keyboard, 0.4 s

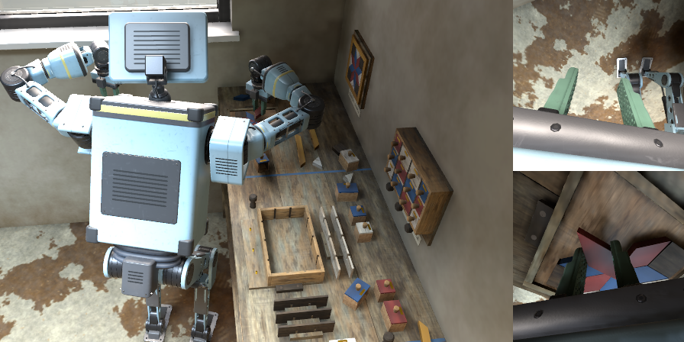R 35 1162 1642, 0 100 0, 78 0 -62, 30. L -562 1097 1612, 0 100 -1, 92 -1 -40, 49. Base. Camera 1211, 1 68 74, 100 -2 0

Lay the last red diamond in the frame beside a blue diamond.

R> f16 x9
